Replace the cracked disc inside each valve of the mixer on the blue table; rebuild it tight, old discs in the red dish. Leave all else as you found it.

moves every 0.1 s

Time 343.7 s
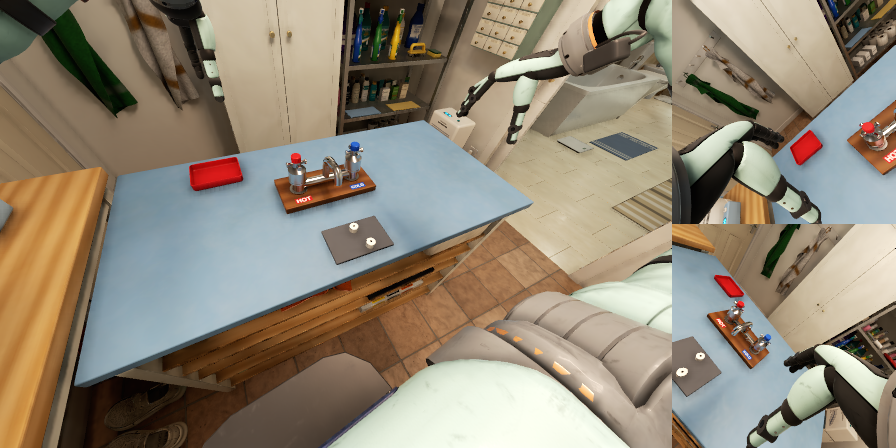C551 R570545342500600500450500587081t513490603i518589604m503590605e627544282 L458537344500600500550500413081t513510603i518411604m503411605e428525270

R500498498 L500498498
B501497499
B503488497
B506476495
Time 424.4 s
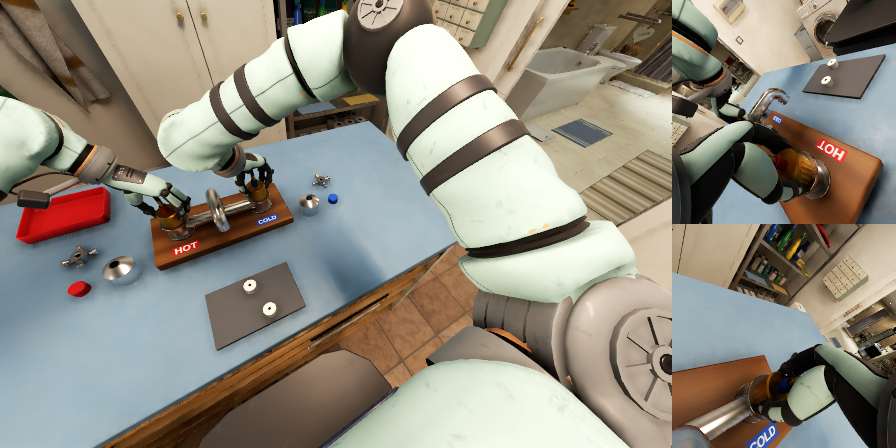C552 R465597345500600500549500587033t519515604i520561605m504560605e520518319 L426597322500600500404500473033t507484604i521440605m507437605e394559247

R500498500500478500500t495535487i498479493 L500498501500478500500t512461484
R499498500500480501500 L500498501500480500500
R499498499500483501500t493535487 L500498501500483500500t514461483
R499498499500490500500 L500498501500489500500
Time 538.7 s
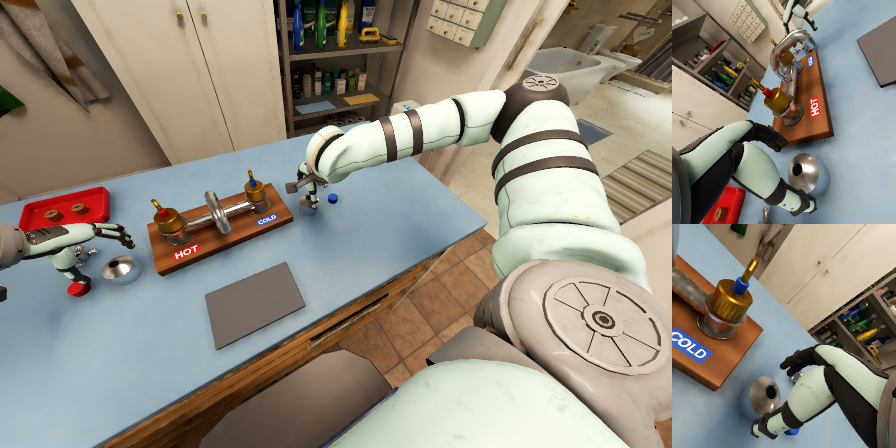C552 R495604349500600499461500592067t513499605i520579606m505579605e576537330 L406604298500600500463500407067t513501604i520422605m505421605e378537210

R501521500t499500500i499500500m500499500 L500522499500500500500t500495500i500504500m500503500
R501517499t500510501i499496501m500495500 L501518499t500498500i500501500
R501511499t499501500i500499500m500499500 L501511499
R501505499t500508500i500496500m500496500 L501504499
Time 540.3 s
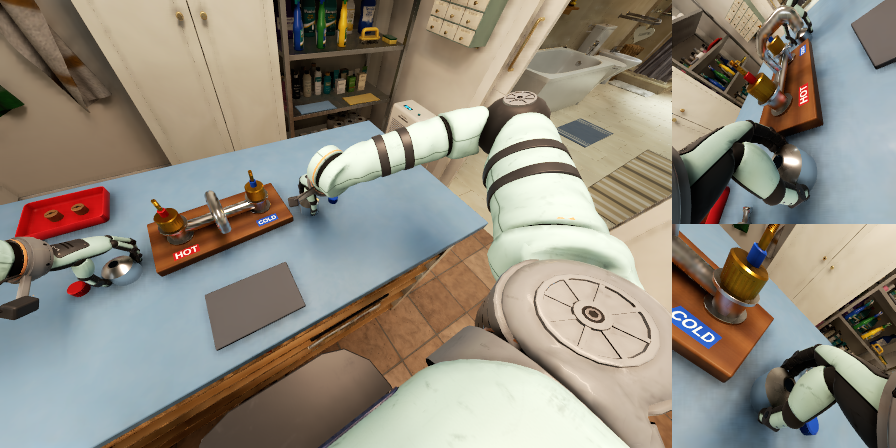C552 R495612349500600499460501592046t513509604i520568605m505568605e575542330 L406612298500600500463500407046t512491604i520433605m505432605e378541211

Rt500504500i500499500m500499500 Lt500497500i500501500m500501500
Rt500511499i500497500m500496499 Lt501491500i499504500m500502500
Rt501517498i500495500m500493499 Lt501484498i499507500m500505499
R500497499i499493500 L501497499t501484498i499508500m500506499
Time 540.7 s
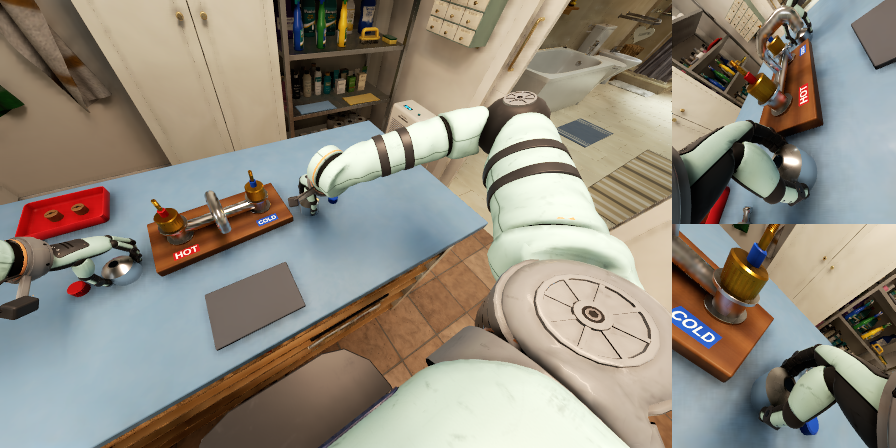C552 R495612349500600499460501592044t513511604i520568605m505568605e575542330 L406612298500600500463500407044t513489605i520433605m505432605e378541212

R500490499501500500500t501516498i499491500m500491499 L500490499t501484497i499509499m500508498
R500480499i499491499m500491498 L501480499
R497464498 L504464501
R492450497 L506450505
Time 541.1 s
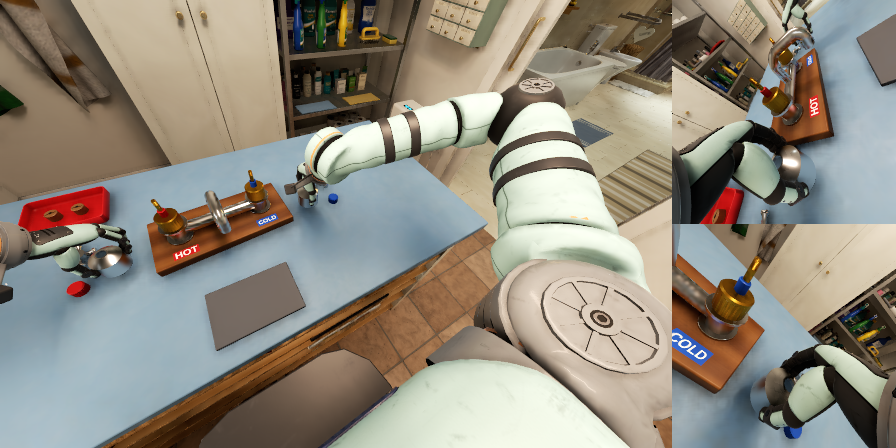C552 R494601349500600500461500592044t513511605i520567605m505567605e576538329 L407601299500600500463500407043t513489604i520434605m505432605e378537210

R485444496e489471498 L510443509
R477443495 L514442513
R468448494 L521448521e510477522
R460456493 L528458528
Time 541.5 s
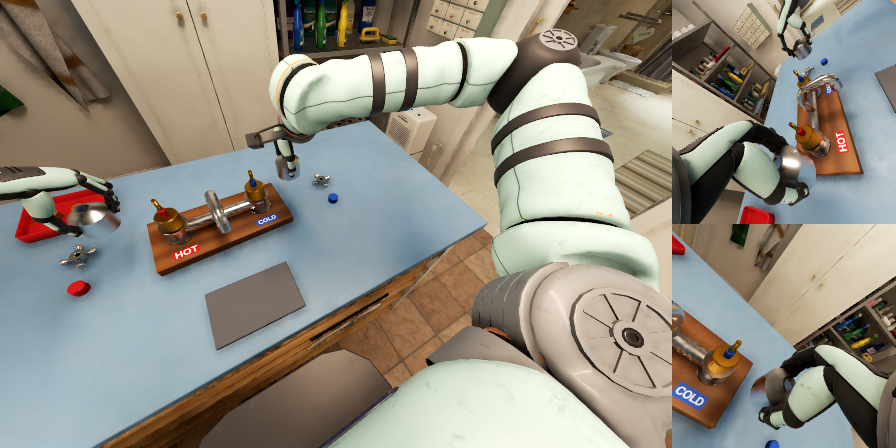C552 R482578347500600500461500592044t513511605i520567605m506567605e568525329 L414577307500600500463500407043t513489604i520434605m505432605e381527215

R455472492 L533474533
R455488491501501501500 L534489533
R467500493 L524500523
R483506496 L513506511t500484498i500508499
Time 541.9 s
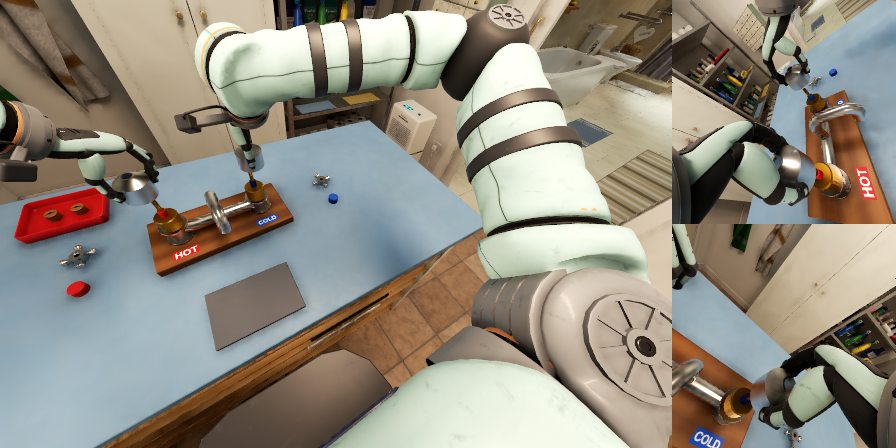C552 R465574344500600500461500592044t513511605i520567605m506567605e550522328 L426574318500600499462499407043t513489604i520434605m505432605e387524229

R495504497 L506505503
R500500498
L501499498501500500500
hold
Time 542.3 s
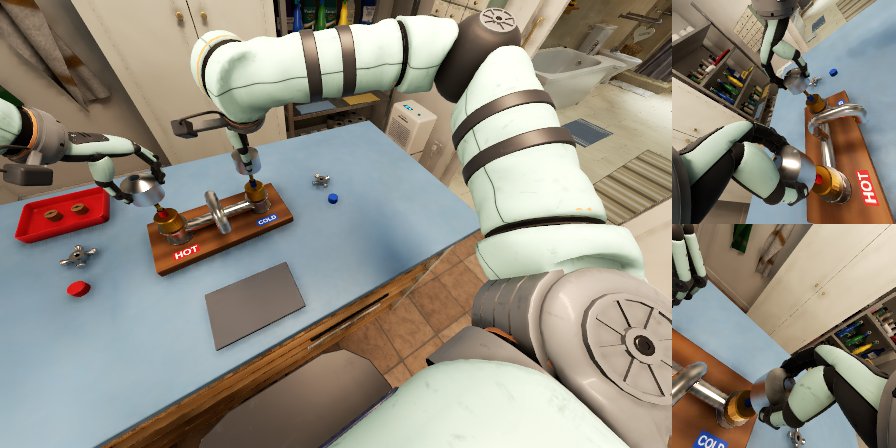C552 R464575344499600501461499592044t513511605i520567605m506567605e548522329 L427575319500600500463500407043t512489604i521434605m505432605e387525231

hold
hold
R501503500499500500500 L502502500
R501508501499500499500 L503507500500500499500
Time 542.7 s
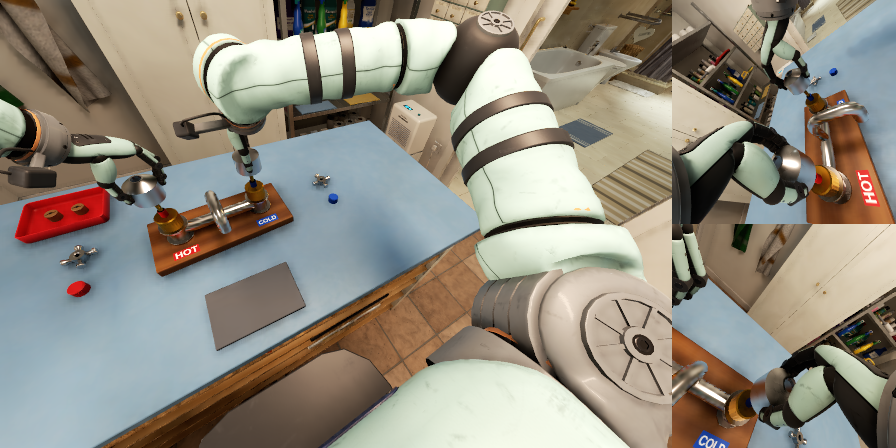C552 R464576344500600500461500592044t513511605i520567605m506567605e548523329 L427577319500600500463500407043t512489604i521434605m505432605e387525231

R500512501 L503511500
R500514500 L501514500
R501519499 L500519499
R501523498 L501522498
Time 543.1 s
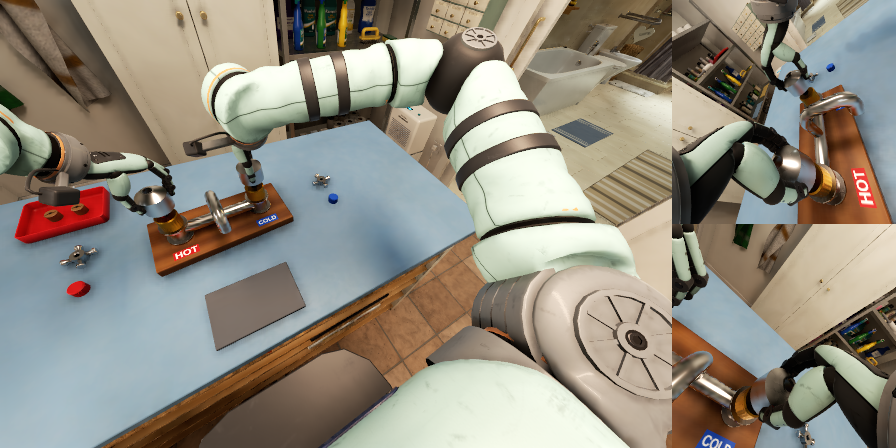C552 R464585344501600500461501592044t513511605i520567605m506567605e547527330 L427585320501600500463500407043t512489604i521434605m505432605e387529232

R501524499 L501524498
R501523499 L501524499e500510505
R501520499 L502520499
R501515500 L501513500
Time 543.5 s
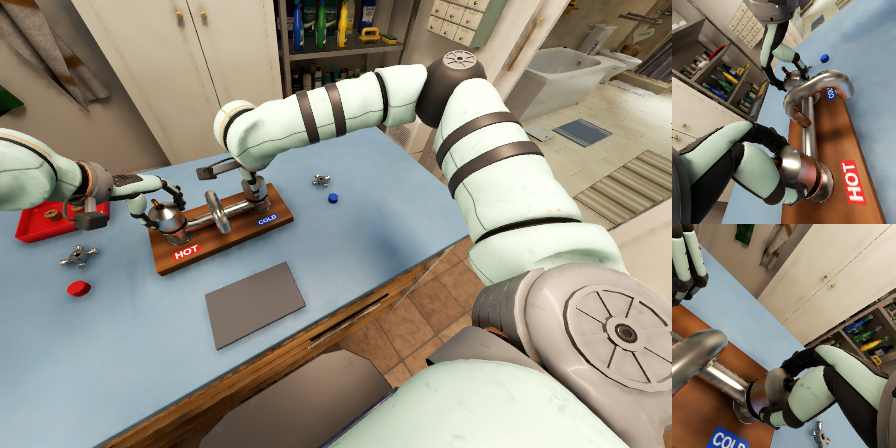C552 R464595344501600500461500592044t513511605i520567605m506567605e546533332 L427594320501600500462500407043t512489604i521435605m505433605e386533234

R501506500 L501506500
hold
hold
Rt502513498i499495499m500495499 Lt501488499i499505500m500505500
R501499500500499500500t500504500i500498500m500498500 Lt500496500i500502500m500502500
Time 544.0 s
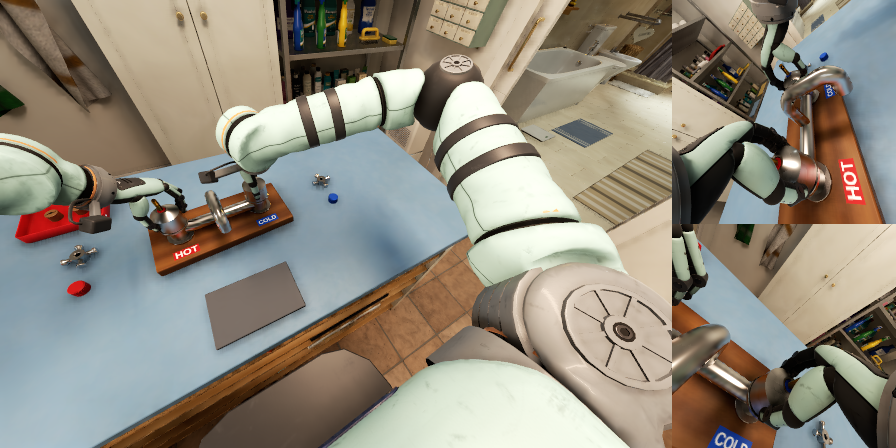C552 R464596344500600500461500592044t513510605i520567605m506567605e546534332 L427596320501600500463500407044t512490604i521435605m505433605e386534234

Rt500499500i500501500m500501500 Lt500501500i500499500m500499500
Rt499499500i500501500 L501500500500499501500t500501500i500499500
Rt500499500i500502500m500502500 Lt500501500i500498500m500498500
R501497499t500498500i500503500m500503500 L500497499t500502500i500497500m500497500
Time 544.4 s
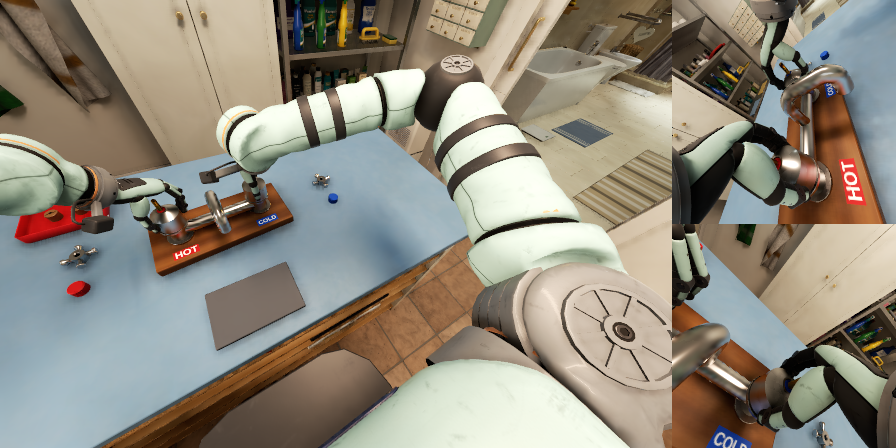C552 R464596344501600500461501592048t513508605i520569605m506569605e546534332 L427596320500600500463500407048t512492605i521433605m506431605e387533234

R501487499t500495500i500506500m500506500 L500486499t500505500i500493500m500494500
R501473499t500490500i500510500m500510500 L501473499t500510500i500488500m500490500
R501461499t500492500m500508500 L501461499t500507500i499490500
R501456498t500496500 L501456499500501500500
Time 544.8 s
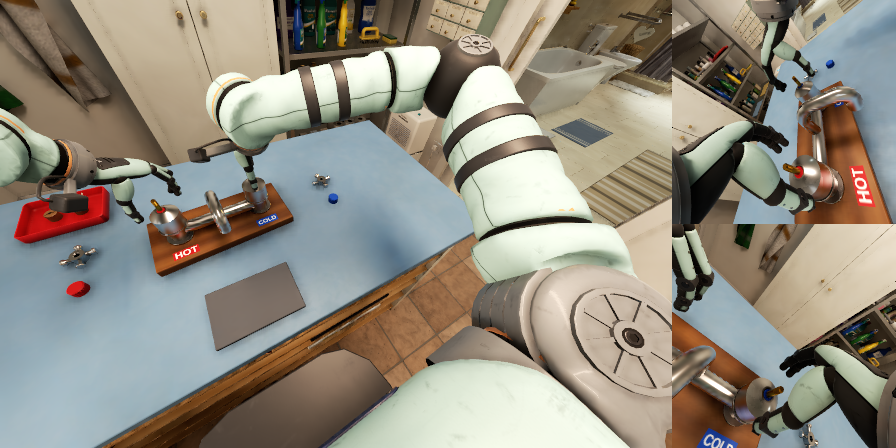C552 R464583344500600500461500592066t513499605i520578605m506578605e548529331 L427583320500600500463500407066t512500605i520422606m506422605e387529232

R500466498500501500500 L501465499
R500480499 L501480499
R500491500 L500491499
hold
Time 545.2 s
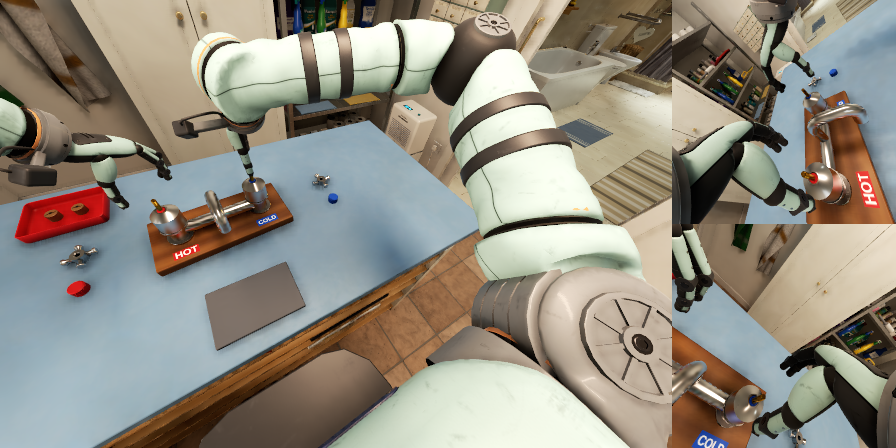C552 R464576344500600500461501592067t513499605i520579605m506579605e548523329 L427576319500600500463500407067t512501605i520421606m506421605e387525231

R501498499
hold
hold
Lt500501500i499498500m499505500
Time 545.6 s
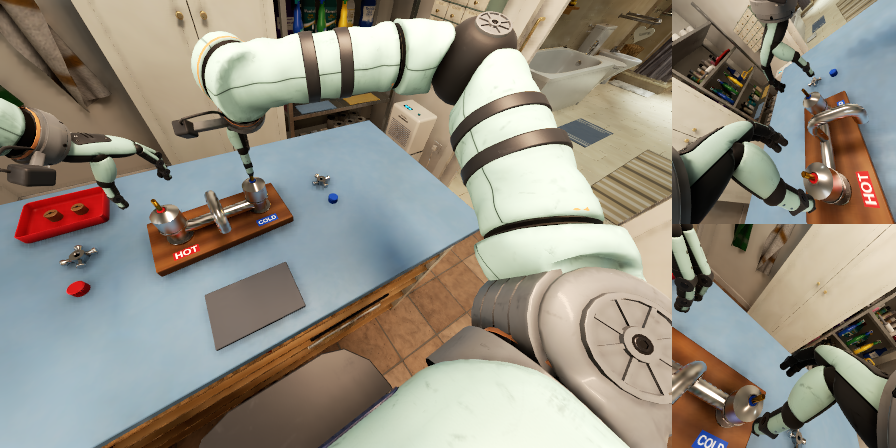C552 R464576344500600500461500592067t513499605i520579605m506579605e548523329 L427576319500600500463500407067t512501605i520421606m506421605e387525231

Lt500504500i497495500m499522493
L501499500t501507499i495492499m499535478
Lt500508499i494493498m500533465
Lm500521466
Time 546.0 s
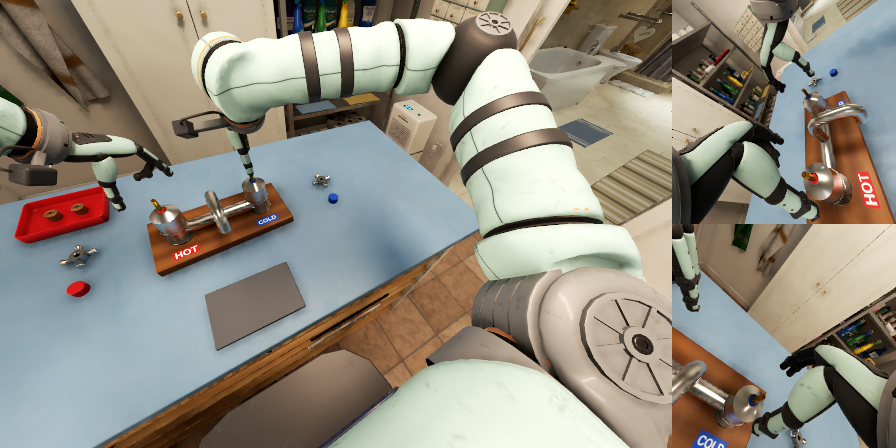C552 R464576344500600500461501592067t513499605i520579605m506579605e548523329 L427576320500600500463500407060t513509604i514413604m504459578e388525231

Li498498499m500508482
Lm501501492
Li500499500m500501496
hold
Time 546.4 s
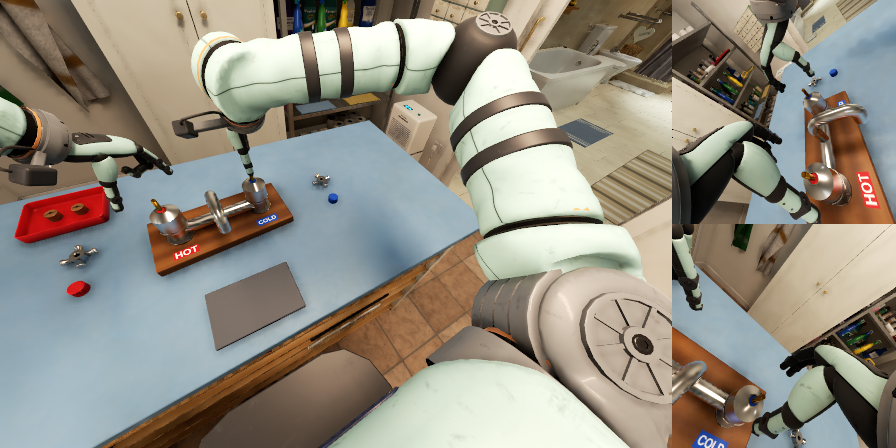C552 R464576344500600500461500592067t513499605i520579605m506579605e548523329 L427576320500600500463500407061t512510603i513411604m505462564e388525232

Lm500501498
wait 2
Rt500499500i499502500m499495499
Rt500496500i497505500m498478493
Rt499493499i494508499m499465478
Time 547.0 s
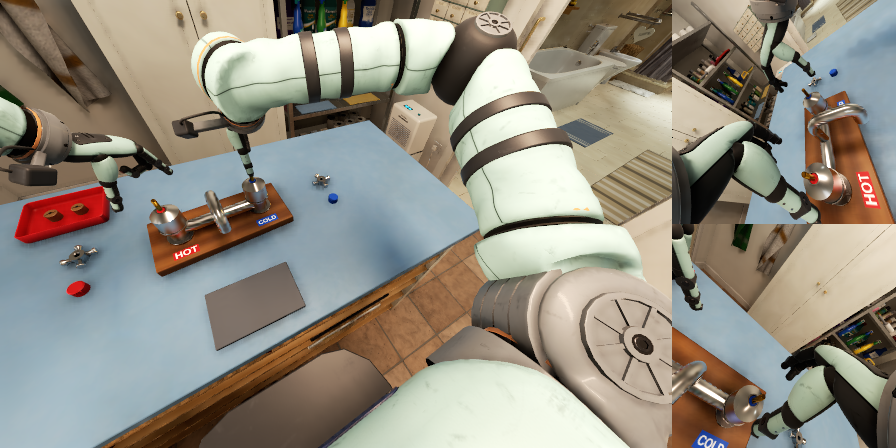C552 R464576344500600500461500592066t513498605i519582605m505571604e548523329 L427576320500600500463500407061t512510603i513411604m505463562e388525232

Rt500492499i494507499m500465467
Rt500494499m500479466
Ri498502499m500492480
Ri499500500m501498490
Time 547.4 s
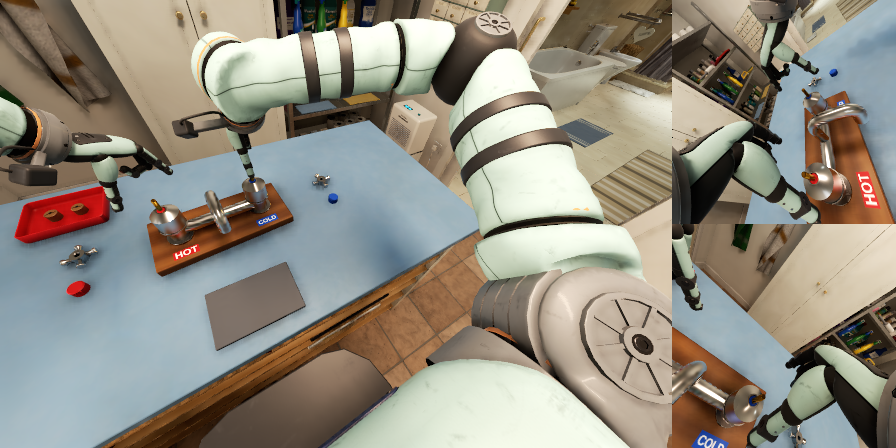C552 R464576344500600500461500592060t513490603i514588604m505537565e548523329 L427576320500600500463500407061t512510603i513411604m505463562e388525231

Rm501500496
R502499500500499500500t500502501i499493502 L499498498t501498501i500503501
R509499506500495500500t500508501i499489501m500500499 L490499496t500492501i499508501
R518499513500490500500t500512501i500489501 L479500493500499500500t500489501i499511501
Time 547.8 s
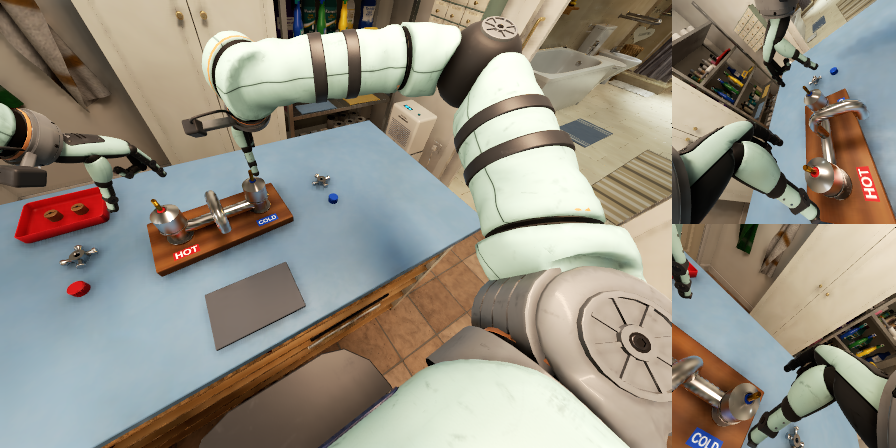C552 R467576346501600500456501590052t513493604i513580606m505537563e551524330 L424576319500600500463500407054t512507604i513417605m505463562e387525230

R530501523500484501500t500511501i500489500 L464501488500498500500t500489501i500512501
R540503531500479501500t500509500i500489500 L452503485500498500500t500491500i500513500e488508475
R544513534500475500500t500505499i500496500e530512499 L448512484500497500500t500494499i500510500e490511477
R543526533500472500500t500503498i500496500e542522495 L449524484500497500500t500497498i500504500e491517481
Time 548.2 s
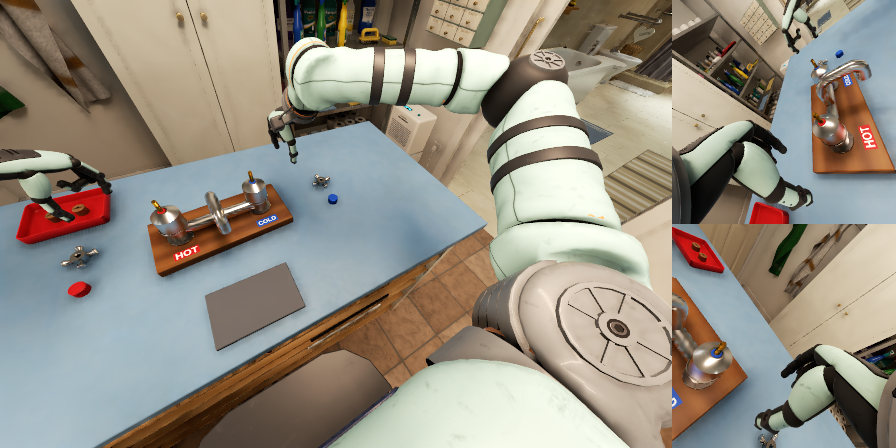C552 R483581360501600499429501570036t513505605i513570606m505537563e570531330 L402581313501600500467501406035t513495605i513431605m505463562e381530220

R540536530501471501500t500506499i500498500e536534496 L453536485500497500500t500494499i500502500
R536543528501472500500t500501500i500495500m500500499 L458543488500497500500t500498500i500505500
R532540526500475500500t500501500i500499500m500499500 L463540489500497501500i500502500
R527535521500478500500t500501500i500499500m501500500 L468537489500497501500t500499500i500501500
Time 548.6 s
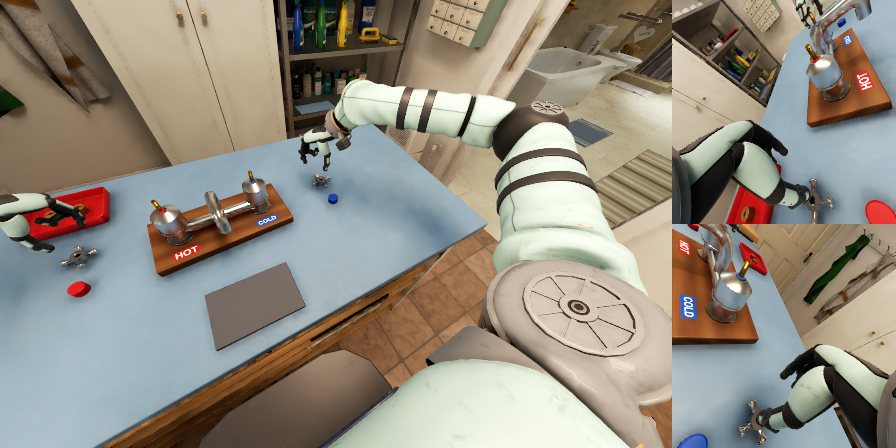C552 R499599372500600499407501537031t513508605i513567606m505536562e583544328 L384599307501600500471500404031t512492605i513434605m505463562e379539214

R519525513501484500500t500508499i500494499m500500499 L478526492t501492500i501505500m500500499
R511515506501491500500t500502500i500501500m500501500 L488516495t500498500i500499500m501500500
R505506502501496500500t500501500i500502500 L495507497t500499500m501500500
R502501500m500500501 Lm500500501
